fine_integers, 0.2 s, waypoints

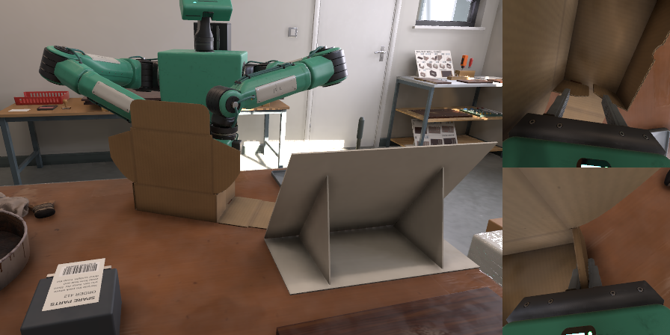R 642 -37 803, 44 -7 -90, -16 -99 0, 9. L 663 182 865, 4 -2 -100, -100 6 -4, 63. Base. Camera 1515 339 1246, -93 -9 -37, -11 99 2
64230,-3652,80342,30167,-2395,7035,918,66333,18186,86458,-21415,22796,-624,6317,0,0,0

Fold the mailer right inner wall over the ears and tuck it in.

64509,-3715,78337,29928,-2448,7295,907,66231,18274,85318,-21427,22863,-520,6443,4,3,1
